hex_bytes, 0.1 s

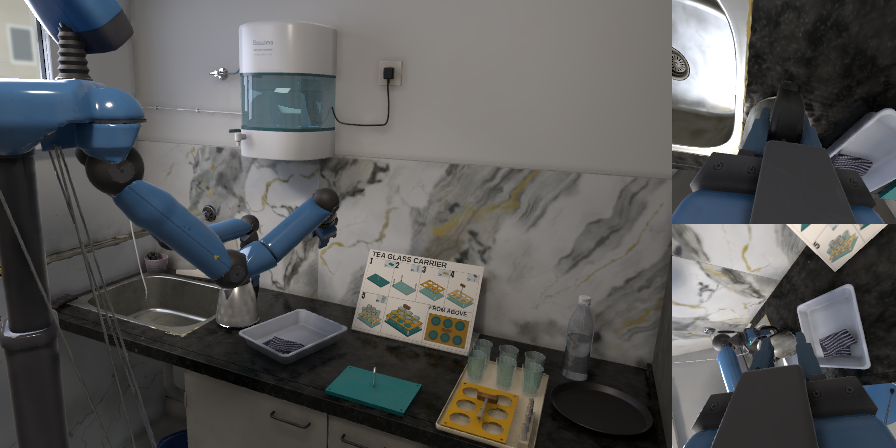R -43 423 1559, -9 67 73, 50 67 -55, 34. L -312 682 1869, 0 100 0, 92 0 -40, 39. Base. Camera 810, 0 23 97, 100 -2 0

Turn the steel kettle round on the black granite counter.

800800800800800800A3D8047AB7FE7FF800717B11800800800
